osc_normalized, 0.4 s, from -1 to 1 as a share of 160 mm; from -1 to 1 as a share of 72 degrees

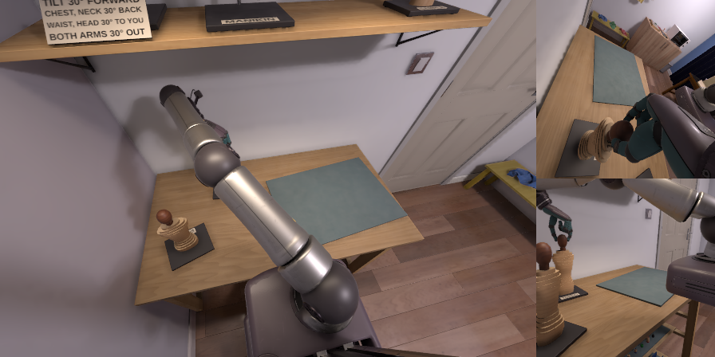R 620 199 264, 1 0 -100, -42 -91 0, 18, tips 20 24 124, 15 70 125, 6 45 63, -10 43 56, -22 42 51. Base. Camera 17 139 805, 60 -13 -79, -21 -98 0

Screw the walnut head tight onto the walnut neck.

[0.000, 0.000, 0.000, 0.000, 0.000, 0.000, 0.47, -0.013, -0.150, 0.032, -0.016, 0.154, 0.034, 0.000, 0.000, 0.000, 0.000, 0.000, 0.000, 0.000, 0.000, 0.000, 0.000, 0.000, 0.000]
